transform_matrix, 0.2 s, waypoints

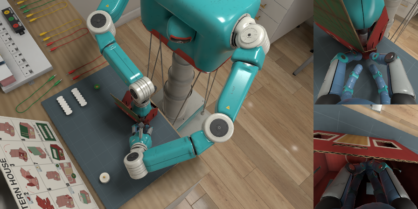R 396 101 22, 4 0 -100, 55 83 2, 0, tips 0 -3 123, 6 0 123, 0 4 123, -6 0 123. L 438 158 46, -63 -53 -57, -76 28 58, 24, tips 0 19 123, 19 0 123, 0 -19 123, -19 0 123. Base. Camera 707 453 1017, -35 -31 -88, -71 70 4
right matrix: -0.834 0.551 0.039 0.396 0.551 0.834 0.001 0.101 -0.032 0.022 -0.999 0.022; gripper: 0.000; thumb: 0.000 -0.003 0.123; index: 0.006 0.000 0.123; middle: 0.000 0.004 0.123; ring: -0.006 0.000 0.123
left matrix: 0.143 -0.762 -0.631 0.438 -0.801 0.285 -0.526 0.158 0.581 0.581 -0.570 0.046; gripper: 0.024; thumb: 0.000 0.019 0.123; index: 0.019 0.000 0.123; middle: 0.000 -0.019 0.123; ring: -0.019 0.000 0.123
base: 0.000 0.000 0.000

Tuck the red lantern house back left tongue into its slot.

right matrix: -0.777 0.629 0.016 0.382 0.629 0.777 0.005 0.100 -0.009 0.014 -1.000 0.012; thumb: 0.000 0.025 0.098; index: -0.032 0.000 0.084; middle: 0.000 -0.032 0.084; ring: 0.033 0.000 0.084
left matrix: 0.146 -0.763 -0.630 0.439 -0.800 0.284 -0.529 0.159 0.582 0.581 -0.569 0.045; gripper: 0.026
base: 0.001 0.000 -0.001
